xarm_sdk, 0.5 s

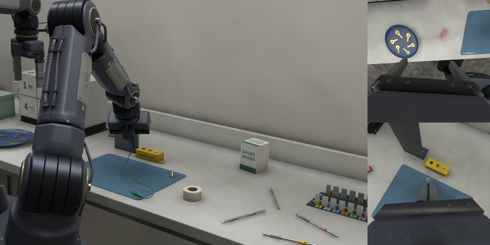R 539 108 75, 48 34 -81, 63 -77 5, 3. L 393 421 229, 0 0 -100, 0 -100 0, 110. Camera -466 -1014 574, 71 65 -28, 69 -73 3
right.set_servo_cartesian([538.8, 108.3, 75.4, 176.3, -36.0, 41.3])
right.set_gripper_position(24)
left.set_servo_cartesian([393.1, 420.9, 229.2, 179.9, 0.2, 0.0])
left.set_gripper_position(850)

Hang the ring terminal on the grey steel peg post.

right.set_servo_cartesian([529.0, 176.2, 127.1, 164.1, -62.0, 35.2])
right.set_gripper_position(1)
left.set_servo_cartesian([393.0, 421.3, 229.1, 180.0, 0.1, 0.0])
